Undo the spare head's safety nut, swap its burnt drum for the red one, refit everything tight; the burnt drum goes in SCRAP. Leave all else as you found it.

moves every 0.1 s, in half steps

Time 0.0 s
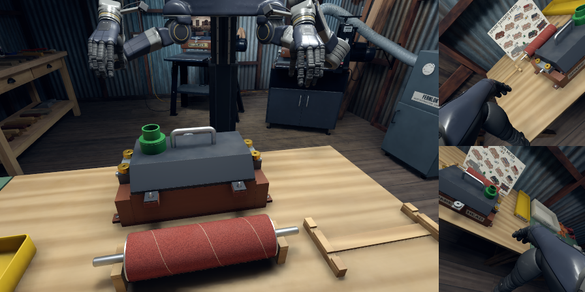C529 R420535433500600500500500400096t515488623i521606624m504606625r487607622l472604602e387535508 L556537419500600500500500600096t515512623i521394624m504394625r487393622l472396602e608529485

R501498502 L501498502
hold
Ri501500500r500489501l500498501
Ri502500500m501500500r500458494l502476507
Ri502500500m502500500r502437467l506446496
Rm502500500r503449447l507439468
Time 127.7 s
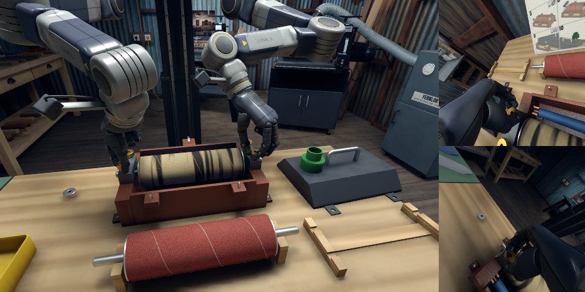C529 R448569353500600500444500583018t515531624i524564625m506564625r490543556l478542551e407498375 L521569365499600498417500555011t521465623i523443623m506436626r490457556l478458551e567512418

hold
Lt494491497i500500501
hold
Rt501515496 L500498504500500500500t493491497
hold
Lt493491497i500504499m499515494
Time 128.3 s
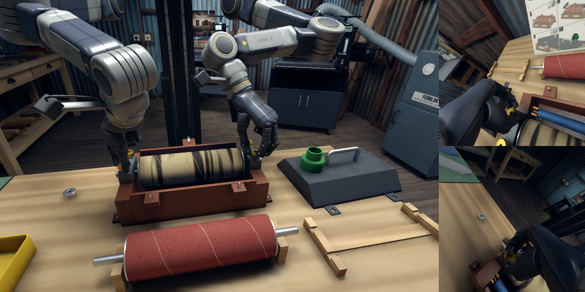C529 R448569353500600500444500583018t515531624i524564625m506564625r490543556l478542551e407498375 L520569365498600497417500555011t519465623i523443624m506436626r490457556l478458551e567512418

hold
Lt495494498i500502499m500510496
L503502512504500498500t499498500i500498501m500502499
L506502517505500498500t500501500i500496501m500499500
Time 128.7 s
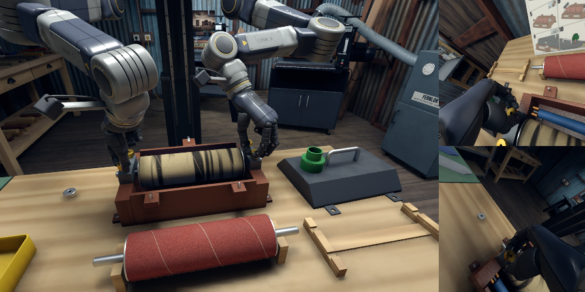C529 R448569353500600500444500583018t514531624i524564625m506564625r490543556l478542551e408498375 L520569365499600498417500555010t520465623i523445623m507435626r490457556l478458551e567512418

Lt499502500i500495501m500498500
Lt498504500i500495500m500498499
Lt497506500i500492500m500496499r500501501l500500501
Lt495507500i500492500r500502504l500500503
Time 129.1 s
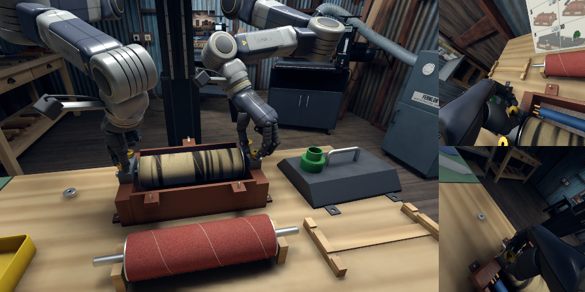C529 R448569353500600500444500583018t514531624i524564625m506564625r490543556l478542551e407498375 L521569367499600499416500555020t520470624i524437624m507432626r490457556l478458551e567512419

L502502505502500499500t495507501i500492501m500499500l500501503
Lr500501507l501502505
L498500501t498502501i500499501r500501505l500501503
Lt500499500i500501500r500501504
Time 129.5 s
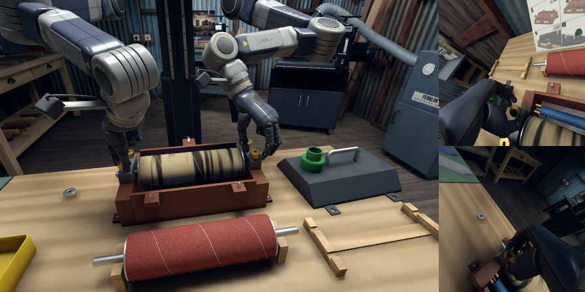C529 R448569353500600500444500583018t514531624i524564625m506564625r490543556l478542551e408498375 L521569367500600500416500555032t515476625i524430626m507430626r490460563l478460556e568512419

Lt500499500m500501500r500500502l500500502
L499498503500508500500r500500502
L499500503499532498500
L501500502499556498500l501500501e541472532
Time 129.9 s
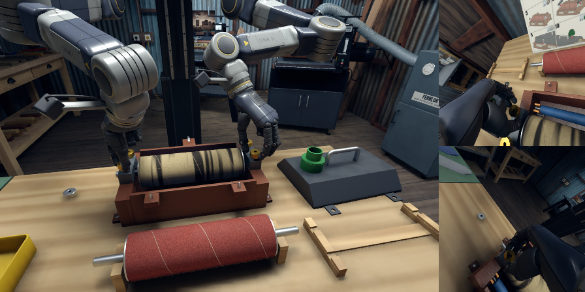C529 R448569353500600500444500583018t514531624i524564625m506564625r490543556l478542551e408498375 L521569367500600500423500564030t515475625i523431625m507431626r490460565l478460558e569511420

L502500504500568500500
L502500504500570500500e548462548
L499500503500570500500l500501501
L499500503500570500500e539456548
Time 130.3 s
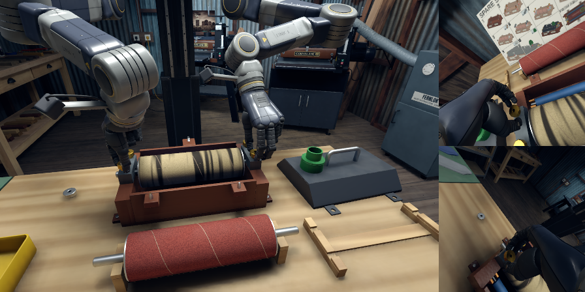C529 R448569353500600500444500583018t514531624i524564625m506564625r490543556l478542551e408498375 L521570367501600500465500594030t515476625i523431625m507431626r490460566l479460559e580503430

L499502503498570501500
L499500503498568501500t500494500i500505500m500506500e525450537
L501500502500556500500
L500498500500540500500t500494500i500505500m500506500
